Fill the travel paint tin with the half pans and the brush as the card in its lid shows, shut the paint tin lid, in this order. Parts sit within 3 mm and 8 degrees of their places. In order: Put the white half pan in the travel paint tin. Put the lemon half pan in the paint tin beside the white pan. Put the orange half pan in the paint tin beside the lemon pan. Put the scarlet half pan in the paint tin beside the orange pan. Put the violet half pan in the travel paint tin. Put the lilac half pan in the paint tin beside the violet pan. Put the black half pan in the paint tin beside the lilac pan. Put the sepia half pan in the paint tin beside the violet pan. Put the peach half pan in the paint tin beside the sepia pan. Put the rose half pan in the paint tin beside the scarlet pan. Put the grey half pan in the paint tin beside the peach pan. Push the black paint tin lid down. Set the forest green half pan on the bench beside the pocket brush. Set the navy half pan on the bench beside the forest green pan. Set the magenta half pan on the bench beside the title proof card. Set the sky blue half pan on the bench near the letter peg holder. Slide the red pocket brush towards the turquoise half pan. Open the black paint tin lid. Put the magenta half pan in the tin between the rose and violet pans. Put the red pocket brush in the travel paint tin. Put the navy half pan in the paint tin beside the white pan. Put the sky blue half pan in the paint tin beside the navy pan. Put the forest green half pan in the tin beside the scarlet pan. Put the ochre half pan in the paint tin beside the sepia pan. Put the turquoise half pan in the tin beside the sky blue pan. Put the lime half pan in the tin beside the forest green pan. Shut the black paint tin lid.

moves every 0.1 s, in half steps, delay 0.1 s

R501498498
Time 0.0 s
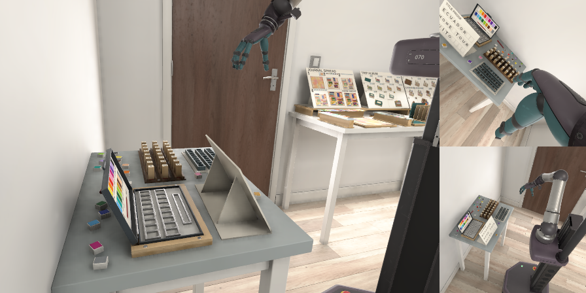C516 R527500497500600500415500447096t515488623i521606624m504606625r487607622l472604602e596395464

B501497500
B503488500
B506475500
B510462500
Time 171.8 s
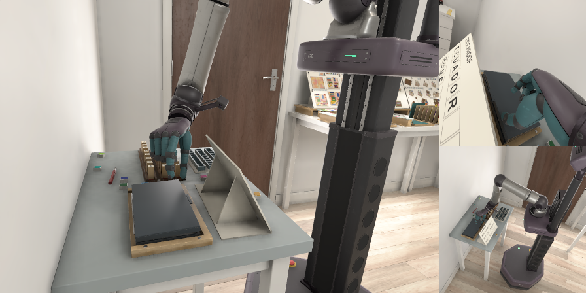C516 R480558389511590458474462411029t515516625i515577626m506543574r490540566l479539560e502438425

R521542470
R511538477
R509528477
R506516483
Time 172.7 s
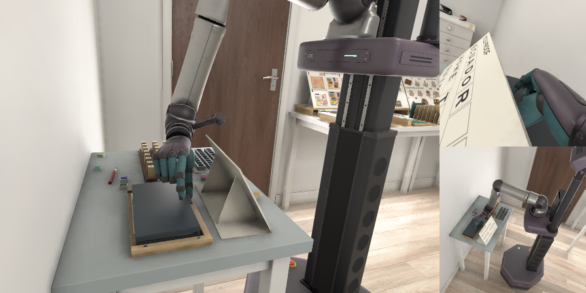C516 R484566382519588456485458410029t515516624i515577626m506543574r490540566l479539560e501450421

R507496468
R503490479
R498476490
R495462496
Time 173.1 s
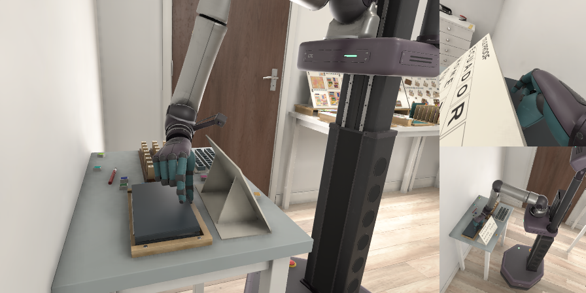C516 R485565378519588456485458410030t515515625i515577626m506543574r490540566l479539560e502448419

R491448496
R485440495499502502500t500503500i500499500
R478438496500522504500t500507499i501494499m500500499r500500499l500500499
R470440499502542510500t500510499i501491499m500500497r500500497l500500497
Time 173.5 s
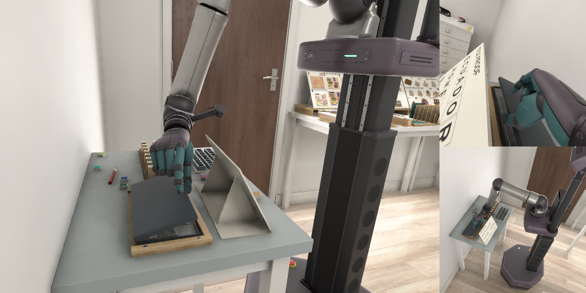C516 R483557377518588456484458411029t515516625i515577625m506543574r490540566l479539560e503441419

R467444500506560512500t500512498i501489498l501500497
R462450500511568510500t500506499i500495499m500500497r500500497
R460454496516572508500t500508499i500493499m500500497r500500497l501501498
R456460495520572505500t500503500i500498500m500500497r500500497l500500498
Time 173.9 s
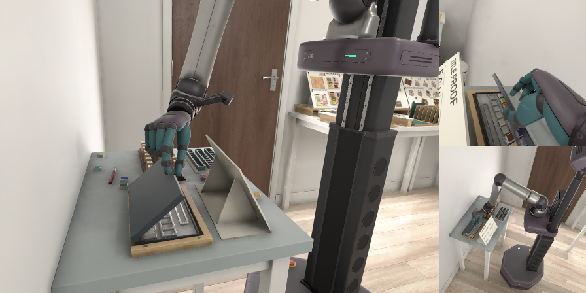C516 R477550376502589455464459416013t515527623i516567624m506543571r490540563l479539557e505431420

R454464494524572500500t500506499i500495499m500500497r500500497l500500498
R452468493527570495500t500503500i500498500m500500497r500500497l500500498
R451474492528568491500t500505499i501495499m500500497l500501498
R449478491530566488500t500502500i500498500m500500497r500501497l500501498
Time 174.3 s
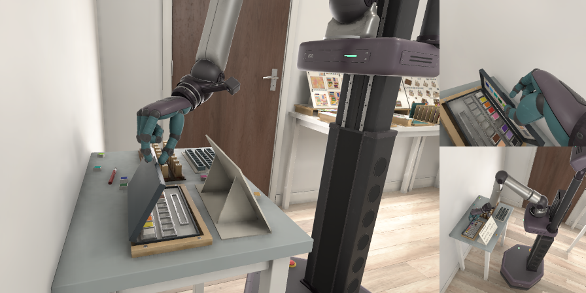C516 R469544376486594469434467432006t516532623i516563623m507543567r491540560l479539554e512420415

R450484489530562483500t500505499i501495499l500501498
R452488488527556480500t499496502i499506502m500500509r499500508l500499507
R475494492519540484500t500500501i500502501m500500508r499500507l500499506
R495502497511524490500t499497501i499505501m499501508r500500507l500499506
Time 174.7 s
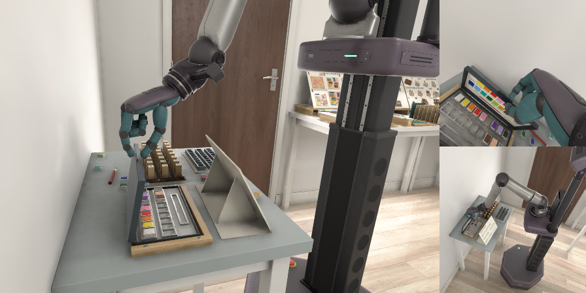C516 R460542375488599491411485457004t516533623i516562624m507542569r490540561l479539555e524414401

R504514502507516495500t500496501i499501501m500500502r500500502
R499522502505514494500m500500502r500500502
R484520497507512490500m500500501r500500501
R469514492506508487500t500499500
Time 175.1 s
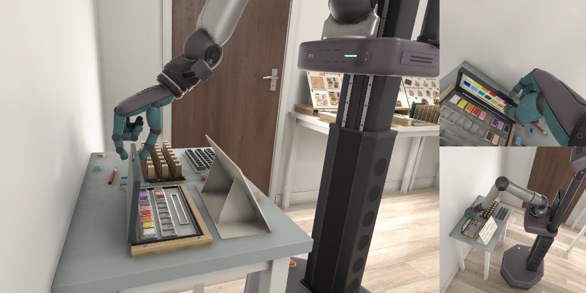C516 R460544375492600496406491466010t515529624i515565625m507543574r490540566l478539559e527417396

R455512487508504484500
R450512485507502481500
R451514486507500481500
R457514488506500483500t500497500i500503500
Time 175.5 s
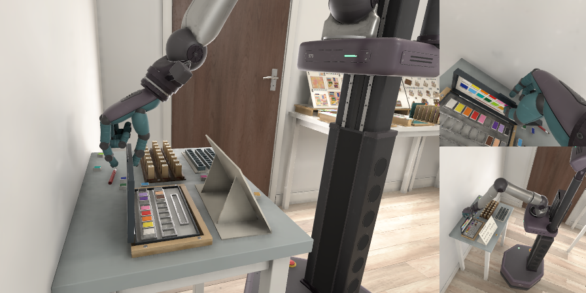C516 R455546373499600500405499468010t515529624i515565625m506543574r490540566l478539559e524419397

R468510493503500488500
R479504497t500498500i500502500
R489500499
hold
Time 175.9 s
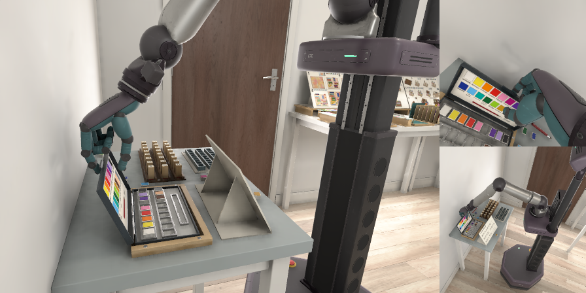C516 R449548371507600503405508469014t515526624i515567625m506543574r490540566l479539559e519423400

hold
hold
hold
R497482501501500498500
R496466500
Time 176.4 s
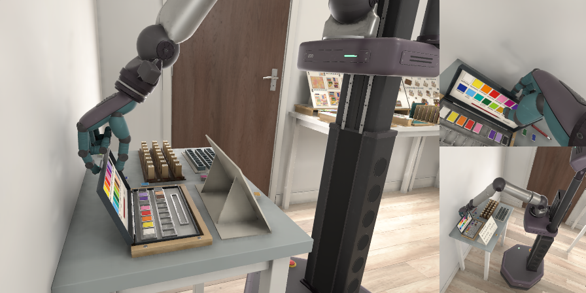C516 R448548371507600503405508469014t515526624i515567625m506543574r490540566l479539559e519423400

R494448499
R497444501
R499456502
hold
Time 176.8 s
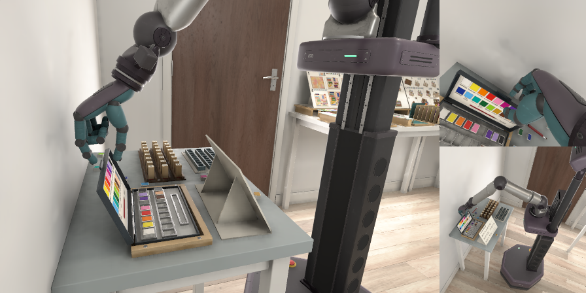C516 R448541371508600503405509469014t515526624i515567625m506543574r490540566l479539559e521418402

hold
hold
hold
R521500530497500501500t500499500i500501500
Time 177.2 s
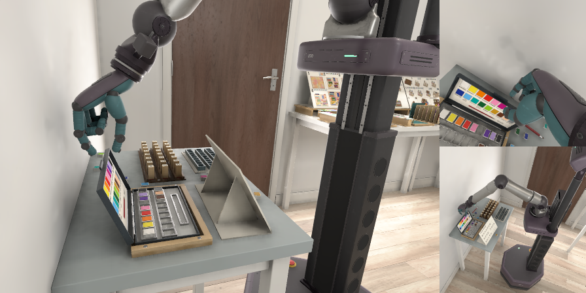C516 R447539371508600503405509469014t515526624i515567625m506543574r490540566l479539559e521417402

R540504559
R560516593495500502500
R570528609495498502500
R572544619493500501500
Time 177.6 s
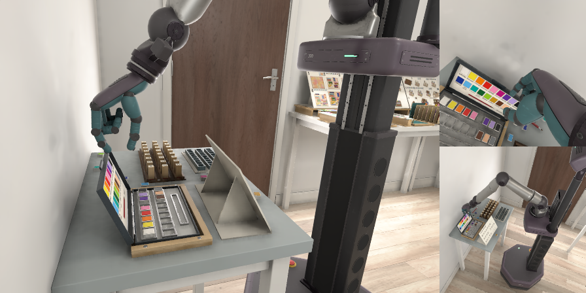C516 R455541382507600501405507468015t515526624i515568625m506543574r490540566l479539559e519412409

R574552619492500503500
R574562619492500503500
R575566616e450530572
R577568612492500503500e450540567
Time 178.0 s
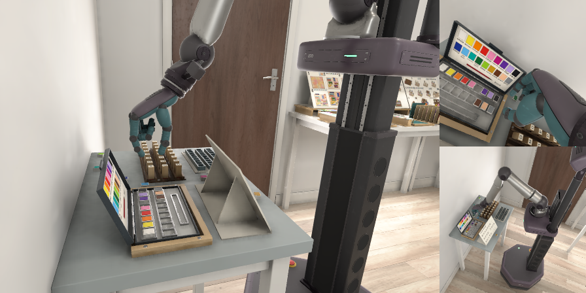C516 R466550400506600497405504468015t515526624i515568625m506543574r490540566l479539559e512414421

R582568608e453550562
R589568600492500503500e454560555
R596566590e457566548
R599558576495500502500e463568540
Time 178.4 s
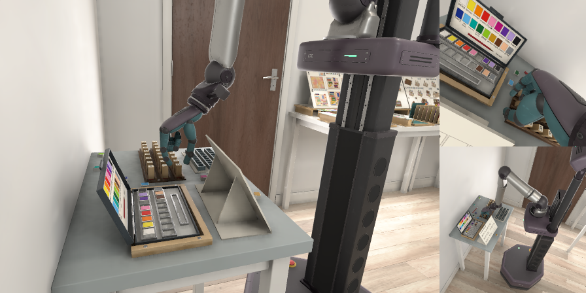C516 R479561416504600494405502468015t515526624i515568625m506543574r490540566l479539559e505422430

R591550559496500503500e470564526
R566532538e481548516
R536518522e490528506
R515506510e496512503
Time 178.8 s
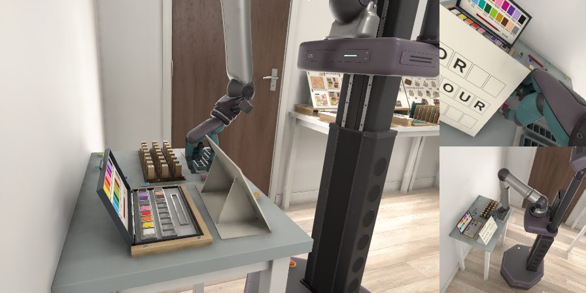C516 R491568424503600492405500468015t515526624i515568625m506543574r490540566l479539559e501430434

Re499502497
hold
hold
R502508501500498500500
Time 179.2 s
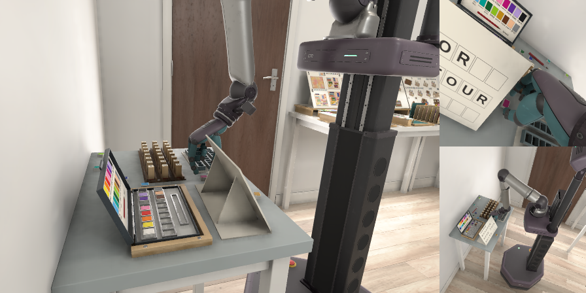C516 R491568424503600492405500468015t515526624i515568625m506543574r490540566l479539559e501431434

R502518501500496500500
R502522501
R501522503
hold
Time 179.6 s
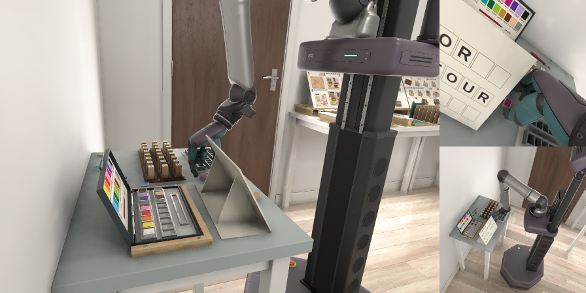C516 R491571424503600492406500466015t515526624i515568625m506543574r490540566l479539559e500433434

R502508501
hold
Rt500505500i500495500
R502500501
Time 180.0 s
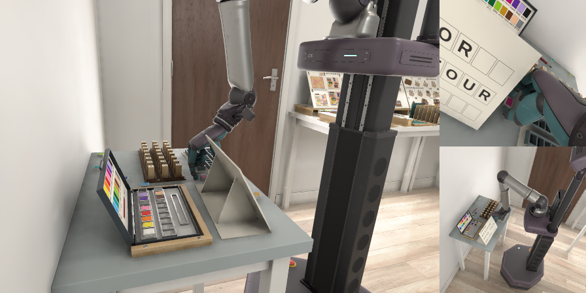C516 R491572424503600492406500466014t515526624i515567626m506543574r490540566l479539559e500435434

Rt500505500i500495500
Rt500504500i500494500
Rt500504500i500495500
Rt500501500i500498500
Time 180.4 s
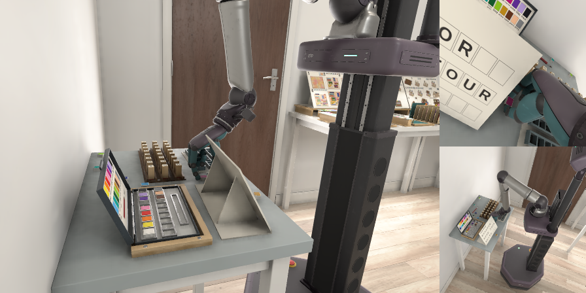C516 R491572424503600492406500466007t515531625i515562626m506543574r490540566l479539559e500435434

R502500501i500498499m500500499r500500499
Rt500502499m500500498r500500498l500500499
hold
Rm500500498
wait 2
R502488501
R498474499
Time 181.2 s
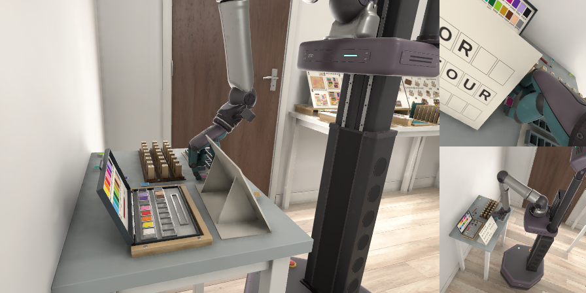C516 R491572424503600492406500466007t515530624i515562626m506544572r490540564l478539558e500435434

R478458490497500501500
R454444476496498500500
R431436458493500501500
R420432444493500501500
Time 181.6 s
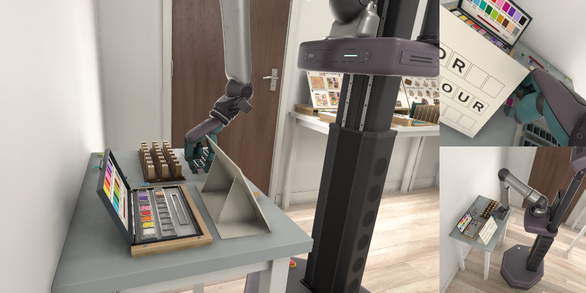C516 R486565421503600491406500466007t515530624i515562626m506544572r490540564l478539558e502427435

R422432427493500501500
R429438413493500501500
R441452396490502502500
R451470388490502502500
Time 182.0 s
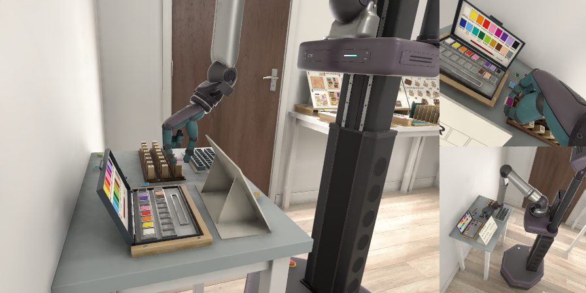C516 R474555408502599487406498466007t515530624i515562626m506544572r490540564l478539558e506418432

R463494383492504503500
R469514383492504503500
R474534388492502503500
R475550399492502503500
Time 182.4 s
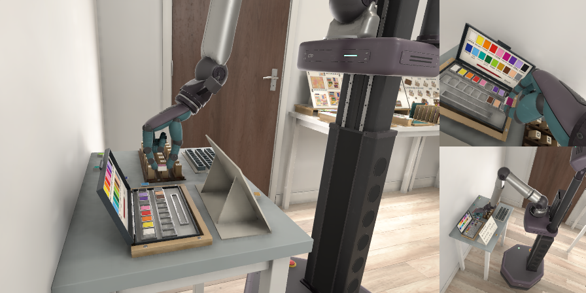C516 R468556390501598482405495468007t515530624i515562626m506544572r490540564l478539558e508421422

R475562422494502504500
R478566443494502504500
R484550468
R492528485
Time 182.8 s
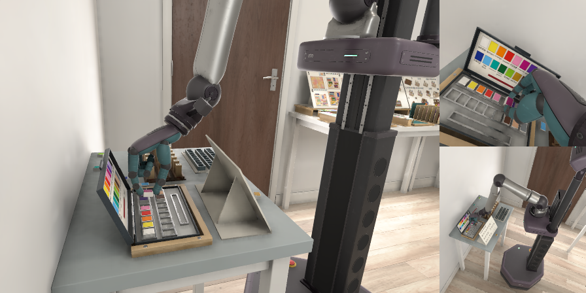C516 R464566378500598479405493469007t515530624i515562626m506544572r490540564l478539558e507433415

R497510496
hold
hold
hold
R499504502500502500500
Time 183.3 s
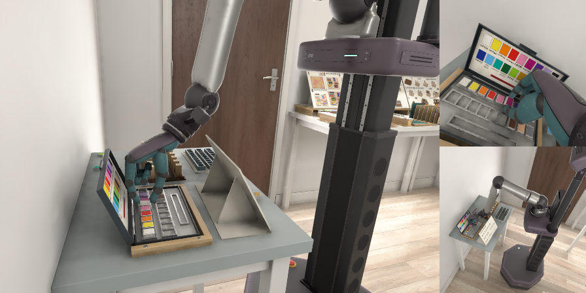C516 R464567378499598478405492469007t515530624i515562626m506544572r490540564l478539558e506434415

R500508500500504500500
R501508503503504499500
R503506504508502497500t500501500i500499500l500500499
R501502503518502495500l500500499
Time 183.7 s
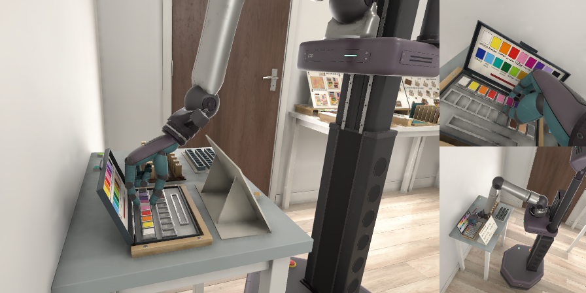C516 R463569378500598480405493470007t515530624i515562626m506544572r490540564l478539558e507435413

R499500497523500493500t500499500i500501500l500500501
R500498496522500495500t500496500i500503500l500500501
R502498496515500496500
hold
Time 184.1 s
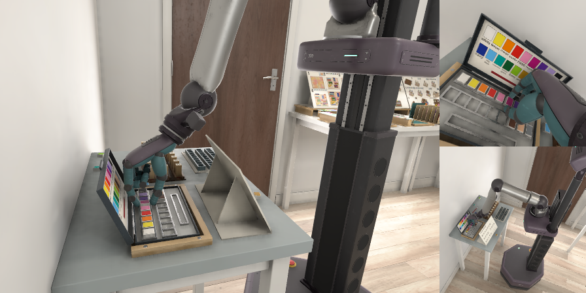C516 R463569378502600491405500470009t515530624i516563626m506544572r490540564l478539558e512434405

Rt500495500i499505500
R502496501t500494500
R502494501i499506500
R501494503t500494501
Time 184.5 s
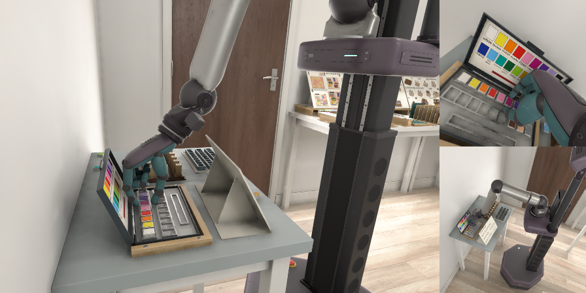C516 R464568378503600492404501470013t515526624i515564625m506543572r490540564l478539558e513434403

Rt500500501i499505501
Rt500502500
hold
hold
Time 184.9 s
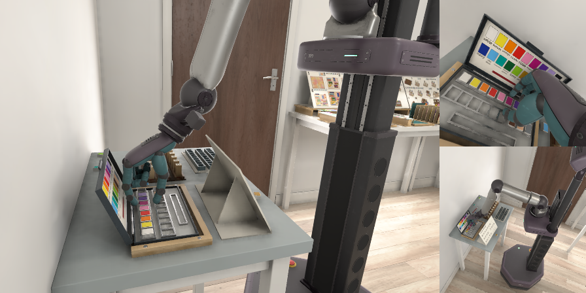C516 R464568378503600492405500470015t515525624i515568626m506543572r490540564l478539558e513433403

R501488503t500501500
R501476503
R501454503m500500501
R507438503i500499499r500500501
R538426514i501498499m500500502l501500501
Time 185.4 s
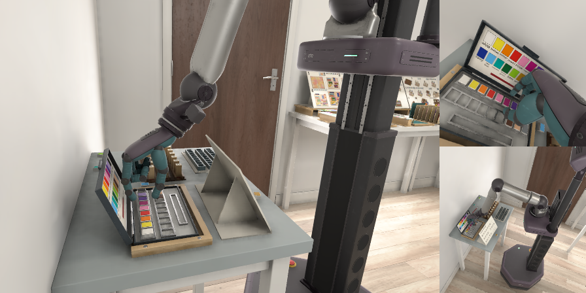C516 R464562378503600492404500470015t515526624i514569626m506543572r490540564l478539558e514428404

R568426524r500500502
R567446523i500499500
R546468515m500500501
R519488507
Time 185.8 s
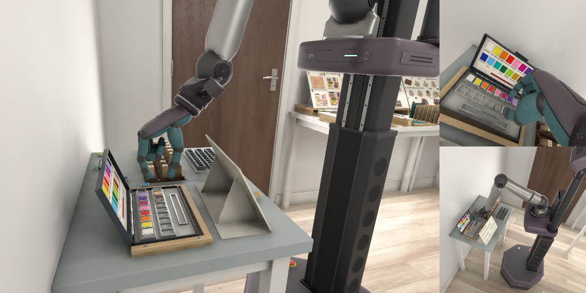C516 R473553381502600492404500471015t515526624i515568625m506543574r490540566l479539559e519417405

hold
hold
hold
Rt500499500i500501500
Rt499491502i499511502
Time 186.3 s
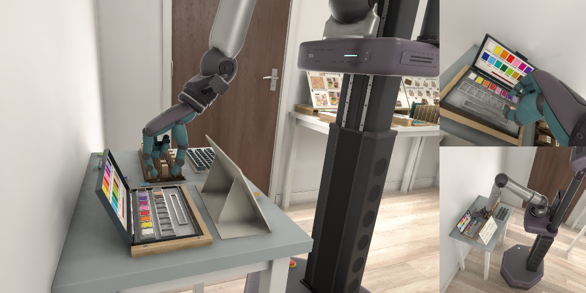C516 R473553381503600492404500470015t515526624i515568625m506543574r490540566l479539559e519417405

Rt499478502i499524502
Rt500468500i500532499
Rt501470497i501527496
Ri501515496
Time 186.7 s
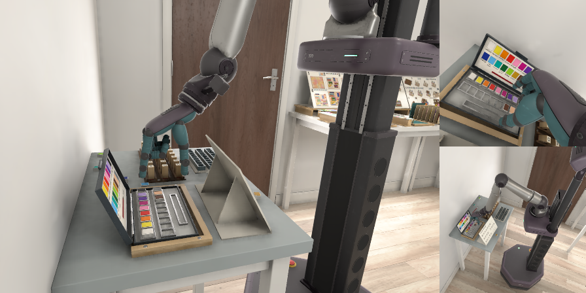C516 R473553381503600492404500470061t515496625i515600626m506543574r490540566l479539559e519417405

hold
hold
hold
hold
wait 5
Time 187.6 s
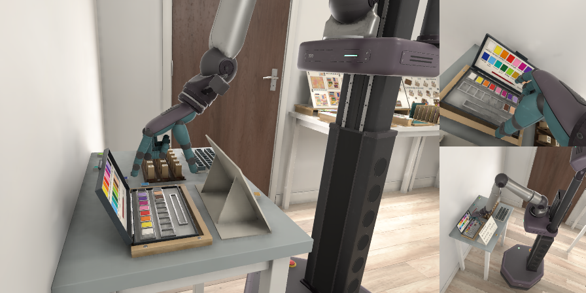C516 R473553381503600492404500470072t515488623i515606624m506543574r490540566l479539559e519417405

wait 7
R497498512t500513502i500486502
R493500523502500501500t500516501i500482498
R488500534502502501500t500515499i500484496
R486500540t499509494i500487485
R484500543502502501500t500510488i501489485
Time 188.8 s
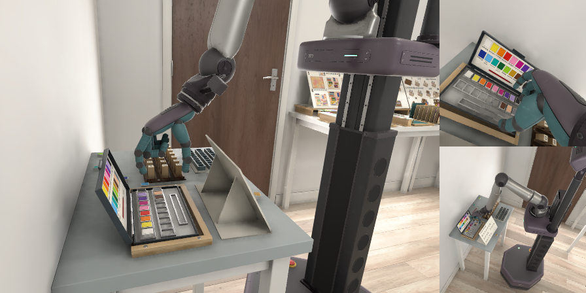C516 R472553385502600493404500471044t515505623i515585619m506543574r490540566l479539559e518417407

R481498544502502501500t500511484i501490488
R479500548t501511487i501490495
R476500551502502501500t501512492i501490499
R474502554502502501500t501510497i501489500
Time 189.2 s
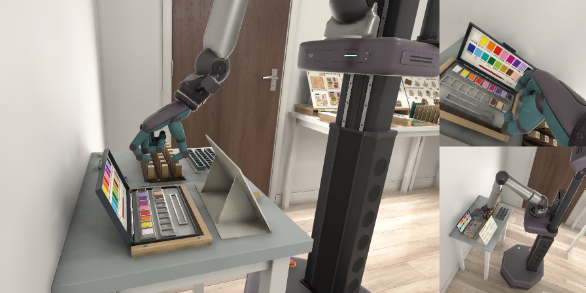C516 R468553392502600494404500472023t516519607i517571607m506543574r490540566l479539559e515417412

R471502555502504501500t501511499i500495500
R469502556502504501500i500496500
R467504555504504502500t501505500i500498500
R465504554t500493500m500500499r500500499
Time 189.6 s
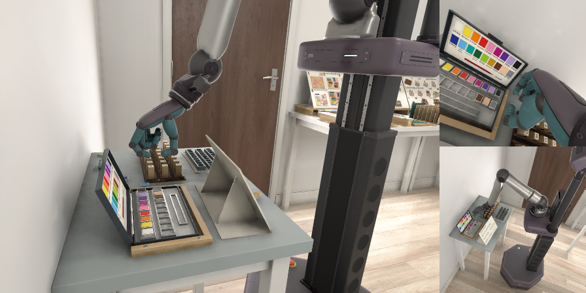C516 R463554400502600495404500474009t517530606i518564608m506543574r490540566l479539559e511417418

R463506553504502502500t500497500m499500500r499500500
R462506553r500501500
R461508550502504501500i500499500m500500499r500500499l500500499
R461508550502504501500t500504500i500500501m500500501r500500501l500500501
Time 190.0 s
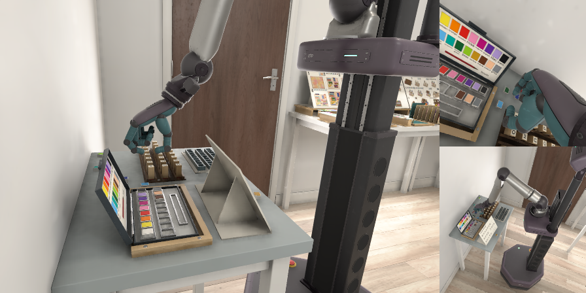C516 R457555409501600497403500475012t517526606i518564608m506543574r490540566l479539559e508419425

R460508547502504501500t500501500i500499500m501500500r500499500l501500500
R460508547504502502500m500500499r500500499l500500499
R460508543504502502500t500501500m500501500r500501500l500500499
R462508542t500501500m500500499r500501499
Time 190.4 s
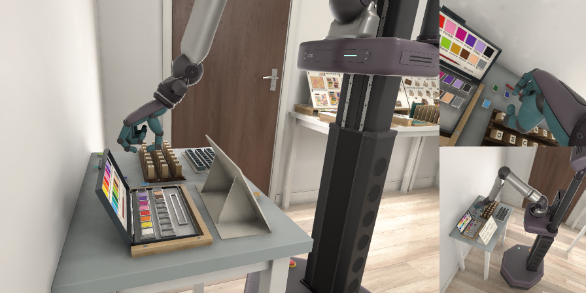C516 R452556415501600498403500476010t517528606i518563608m506543573r490540565l479539559e506421429

R464508538502502501500m500500499r500500499l500500499
R468506535t500502500i500501500m500500501r500500501l500500501
R468506534502502501500
R470506530502502501500
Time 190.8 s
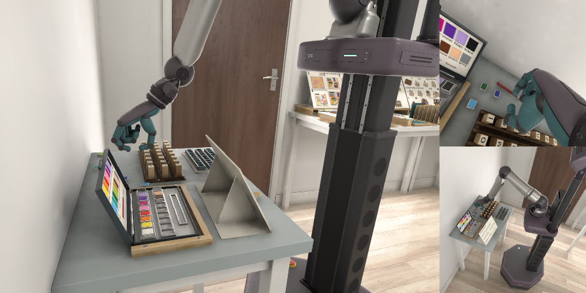C516 R445558422500600499403500477008t517530606i518564608m506543574r490540566l478539559e503424436

R472510526
R461528512
R450548498
R440566487
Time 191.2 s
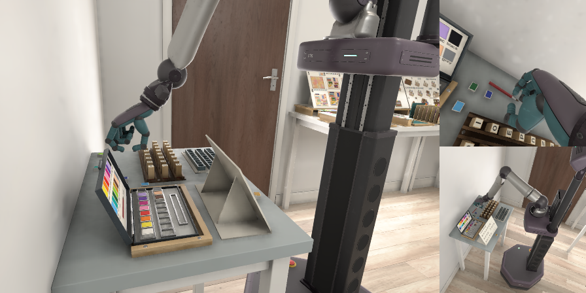C516 R439562424500600500402500478008t517531606i518564608m506543574r490540566l478539560e501429439

R440570482
R456552486
hold
R491510496
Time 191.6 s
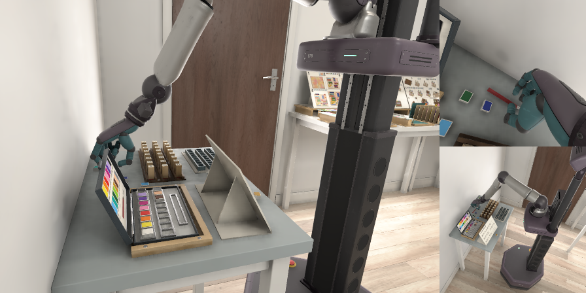C516 R431571422500600500402500478008t517531606i518564608m506543574r490540566l478539560e498441439

hold
hold
hold
R502510501
R502522501500502500500
